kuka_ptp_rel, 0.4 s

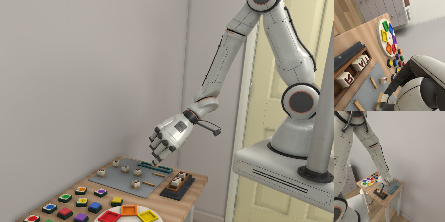R joints -17 21 141 -60 -48 -14, 450 271 883, 54 21 -81, -36 93 0, 6, tips 20 47 176, 23 84 178, 9 64 89, -14 61 79, -31 59 72. Torso joints 577. Base. Camera -256 968 1326, 67 -70 -24, -71 -70 6

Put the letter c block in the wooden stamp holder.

PTP_REL {A1 7.33, A2 2.24, A3 -3.61, A4 -20.56, A5 -9.95, A6 4.14}
GRIP(0.0)
